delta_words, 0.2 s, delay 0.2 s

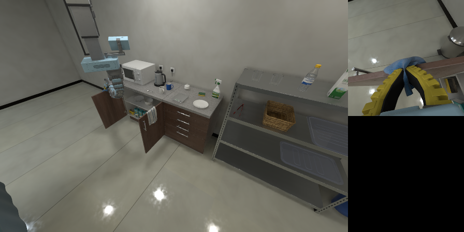R -1097 958 1911, -58 75 32, 48 0 87, 1. Base. Camera 1816, 0 62 78, 100 0 0

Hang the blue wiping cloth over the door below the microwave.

R right 18 down 39 near 12 tipnear 1 cw 1 tipright 2 B500500500
